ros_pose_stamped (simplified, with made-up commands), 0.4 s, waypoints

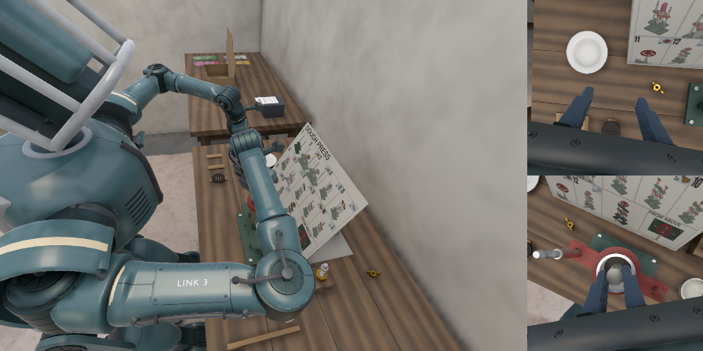R 418 36 224, 25 19 -95, 59 -81 -1, 20. L 450 332 187, 33 9 -94, -16 -98 -15, 60. Base. Camera 260 -451 749, 24 70 -67, 96 -27 5
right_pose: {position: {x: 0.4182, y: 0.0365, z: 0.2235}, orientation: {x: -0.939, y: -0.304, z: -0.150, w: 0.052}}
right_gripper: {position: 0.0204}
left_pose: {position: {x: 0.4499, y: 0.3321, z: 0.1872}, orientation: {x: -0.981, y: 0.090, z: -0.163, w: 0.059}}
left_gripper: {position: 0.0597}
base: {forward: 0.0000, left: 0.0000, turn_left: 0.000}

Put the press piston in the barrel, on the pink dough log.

right_pose: {position: {x: 0.4182, y: 0.0364, z: 0.2231}, orientation: {x: -0.940, y: -0.304, z: -0.145, w: 0.053}}
right_gripper: {position: 0.0334}
left_pose: {position: {x: 0.4499, y: 0.3319, z: 0.1873}, orientation: {x: -0.981, y: 0.090, z: -0.163, w: 0.059}}
base: {forward: 0.0000, left: -0.0001, turn_left: 0.000}
